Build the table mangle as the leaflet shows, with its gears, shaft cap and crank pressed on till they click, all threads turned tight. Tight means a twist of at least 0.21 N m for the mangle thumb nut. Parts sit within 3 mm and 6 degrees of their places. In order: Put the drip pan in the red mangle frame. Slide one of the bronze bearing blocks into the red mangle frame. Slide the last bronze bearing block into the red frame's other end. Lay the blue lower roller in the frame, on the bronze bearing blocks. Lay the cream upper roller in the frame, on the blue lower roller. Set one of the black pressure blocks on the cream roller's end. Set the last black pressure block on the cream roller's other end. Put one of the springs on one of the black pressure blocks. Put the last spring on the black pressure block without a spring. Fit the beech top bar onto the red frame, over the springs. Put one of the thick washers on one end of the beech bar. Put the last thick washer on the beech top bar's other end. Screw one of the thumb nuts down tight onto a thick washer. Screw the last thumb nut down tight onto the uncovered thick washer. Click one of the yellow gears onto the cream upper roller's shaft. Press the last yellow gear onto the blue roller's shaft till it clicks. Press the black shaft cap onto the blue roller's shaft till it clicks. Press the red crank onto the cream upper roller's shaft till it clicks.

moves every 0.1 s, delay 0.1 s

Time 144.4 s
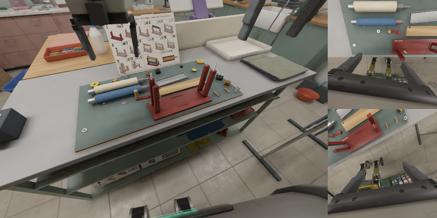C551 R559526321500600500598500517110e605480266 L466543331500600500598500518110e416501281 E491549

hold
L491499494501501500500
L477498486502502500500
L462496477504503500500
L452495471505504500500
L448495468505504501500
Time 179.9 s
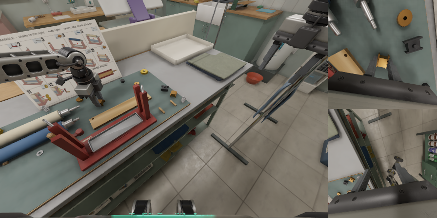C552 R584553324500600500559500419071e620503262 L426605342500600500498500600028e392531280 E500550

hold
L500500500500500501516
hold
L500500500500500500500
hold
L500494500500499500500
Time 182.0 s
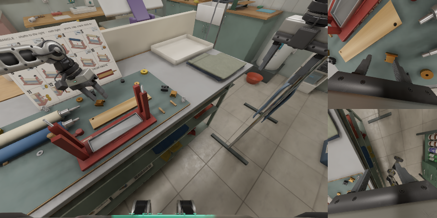C552 R584553324500600500559500419071e620503262 L430597342536593499407536504059e388531275 E500550

L503498500485468491500
L503498500484469492500
L503498500483469492500
L503498500482469491500
L503498500481470491500
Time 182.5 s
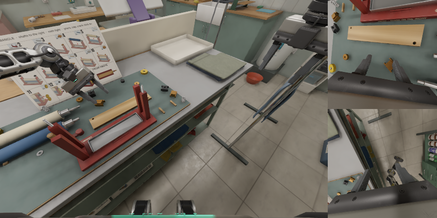C552 R584553324500600500559500419071e620503262 L432595342553585500435541436059e386533273 E500550

L503497500479472491500e500499500
L503497500478473491500
L504497500478473492500
L503498500479475493500
L502498500482479493500
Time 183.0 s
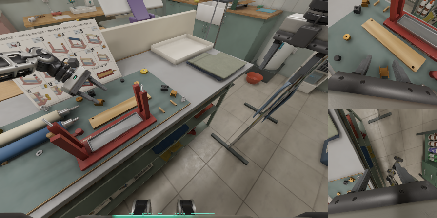C552 R584552324500600500559500419071e620503262 L434594342565576500480518404059e386533273 E500550

L502499500488486495500
L501500500494494498500
hold
hold
hold
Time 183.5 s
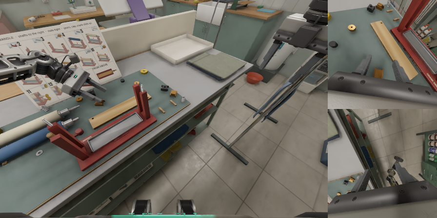C552 R584552324500600500559500419071e620503262 L434593342571571501502499400059e386533273 E500550

hold
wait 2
L490505500501501500488
L481510500
L481515500
L486518500
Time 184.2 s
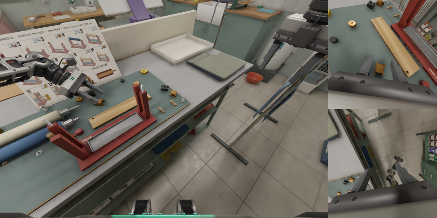C552 R584552324500600500559500419071e620503262 L429596342571571501501501400047e386535273 E500550

L493518500
L498515500
L500508500
hold
hold
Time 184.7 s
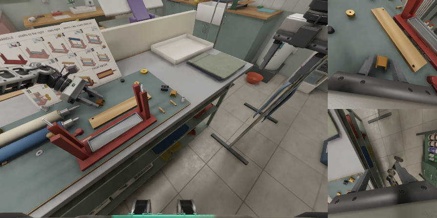C552 R584552324500600500559500419071e620503262 L427603342571571501501500400047e387538274 E500550

L500500500500500500460
L500500501500500500460
L500500500500500500460
L500500500500500500490
L500500500500500500490
L500500500500500500490
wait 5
L501488500
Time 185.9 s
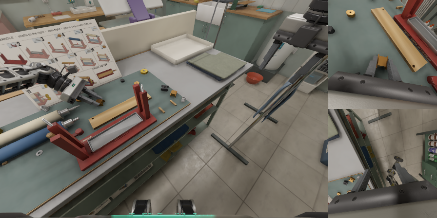C552 R584552324500600500559500419071e620503262 L427603342571571501501500400028e387538274 E500550

L503474497500501500500
L511464489500504501500
L520460480500508502500
L528459473501513503500
L532460468501517503500e496478492
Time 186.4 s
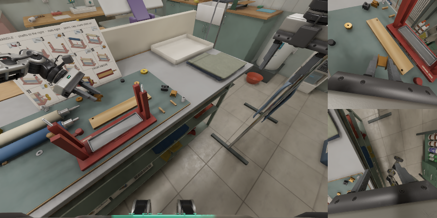C552 R584552324500600500559500419071e620503262 L431589337569572497495501400028e384532270 E500550

L532461464500520503500e499481497
L529461461499521503500e501485500
L523465455499522501500e499487496
L514469449499523500500e496490491
L501477443498522498500
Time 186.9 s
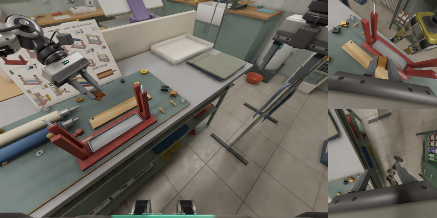C552 R584553324500600500559500419071e620503262 L447569317560576474460500408028e383523267 E500550

L491484440497521497500
L482491440497520497500
L478496444497517497500
L481499455497512497500
L486499468497508497500
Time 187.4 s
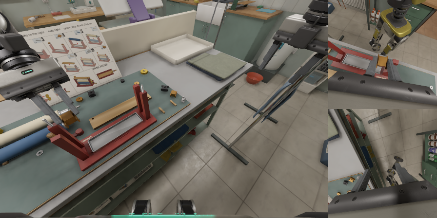C552 R584553324500600500559500419071e620503262 L441562284548573451428500430028e375526249 E500550

L492499484498505498500
L497500495
hold
hold
hold
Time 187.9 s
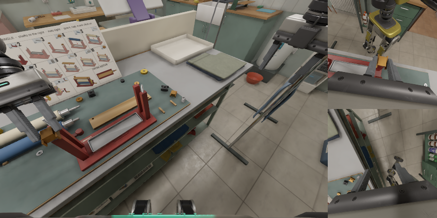C552 R584553324500600500559500419071e620503262 L439561277546571446424500435028e374527246 E500550

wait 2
L494500508
L488501514
L489504513
L493507507
L497507503
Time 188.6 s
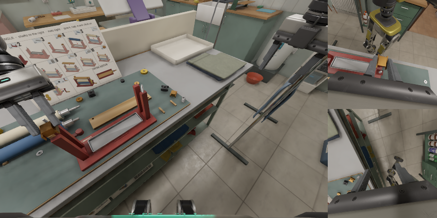C552 R584553324500600500559500419071e620503262 L435563282546570446424500435028e375527248 E500550

L499507501
L500507501
L500506500
L500504500
hold
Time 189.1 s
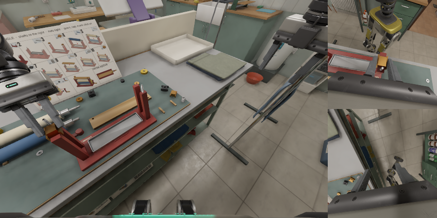C551 R584553324500600500559500419071e620503262 L434566282546570446424500435028e375527248 E500550

hold
hold
L499510501
L499521501
L499527501
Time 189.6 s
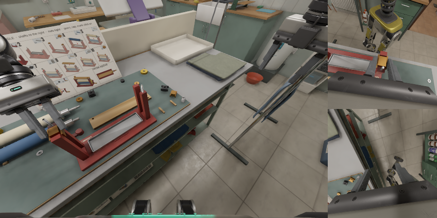C551 R584553324500600500559500419071e620503262 L434570282546570446424500435028e375528248 E500550

L499528501
L499528501
L499528501e502502505
L500528501e501502506
L500528501e501504506
